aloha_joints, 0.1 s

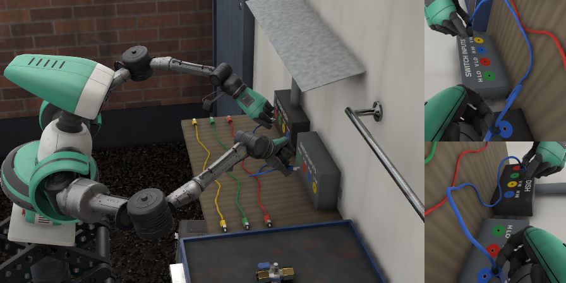R joints 120 49 -91 85 97 -48 -56, 709 -177 1012, 66 -15 -73, 21 98 -2, 3, tips 17 33 106, 18 59 107, 6 45 63, -10 43 55, -22 42 50. L joints 127 38 -100 84 93 -42 -42, 709 90 1013, 67 15 -73, -22 98 1, 4, tips 17 -33 106, 18 -59 108, 6 -45 62, -10 -43 56, -22 -42 51. Torso joints 140. Base. Camera 252 -1611 2020, 14 84 -52, 99 -16 -1
[2.208, 0.661, -1.742, 1.470, 1.630, -0.736, -0.733, 0.04, 0.017, -0.033, 0.106, 0.018, -0.059, 0.108, 0.006, -0.045, 0.062, -0.010, -0.043, 0.056, -0.022, -0.042, 0.051, 2.094, 0.847, -1.580, 1.476, 1.693, -0.832, -0.972, 0.03, 0.017, 0.033, 0.106, 0.018, 0.059, 0.107, 0.006, 0.045, 0.063, -0.010, 0.043, 0.055, -0.022, 0.042, 0.050, 0.140, 0.000, 0.000, 0.000]

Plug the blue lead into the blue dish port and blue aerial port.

[2.116, 0.612, -1.638, 1.349, 1.815, -0.770, -1.056, 0.00, 0.018, -0.045, 0.100, 0.020, -0.048, 0.103, 0.006, -0.045, 0.063, -0.011, -0.043, 0.056, -0.022, -0.041, 0.051, 2.019, 0.794, -1.490, 1.343, 1.887, -0.897, -1.287, 0.00, 0.018, 0.043, 0.101, 0.020, 0.049, 0.102, 0.006, 0.045, 0.063, -0.010, 0.042, 0.056, -0.021, 0.041, 0.051, 0.140, 0.000, 0.000, 0.000]
